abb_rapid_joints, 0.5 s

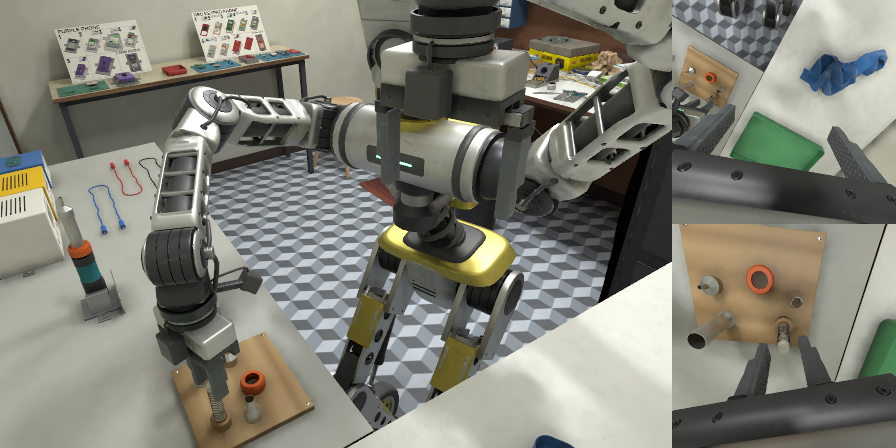R joints 111 0 -124 60 -53 74 -132, 531 -8 99, 0 0 -100, 0 100 0, 34. L joints -24 143 56 80 -43 111 -144, 380 244 409, 0 0 -100, 0 100 0, 110. Torso joints 324. Base. Camera 745 444 614, -63 -59 -51, -66 75 -5
T_ROB_R: MoveAbsJ [111.2,0.1,-124.3,59.8,-53.0,74.1,-132.2], vmax, fine, tool0;
T_ROB_R: g_MoveTo 34.1;
T_ROB_L: MoveAbsJ [-23.7,142.9,56.4,80.2,-43.3,111.1,-143.8], vmax, fine, tool0;
T_ROB_L: g_MoveTo 110.0;
Set_torso [324.4];
Set_base [0.0,0.0,0.0];

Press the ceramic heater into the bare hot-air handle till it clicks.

T_ROB_R: MoveAbsJ [108.4,-0.1,-125.2,60.2,-54.7,71.4,-131.5], vmax, fine, tool0;
